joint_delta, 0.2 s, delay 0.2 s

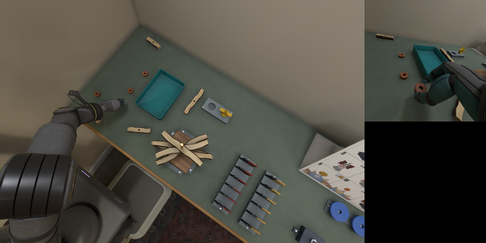R joints 6 46 49 122 69 -59 -9, 459 222 66, 29 32 -90, 74 -68 0, 11, tips 13 22 104, 13 56 105, 6 36 57. Torso joints 572. Base. Camera 417 -138 729, 19 13 -97, 57 -82 0

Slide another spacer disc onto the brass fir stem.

R696247644614755537453489t500504499i500496499m500500500
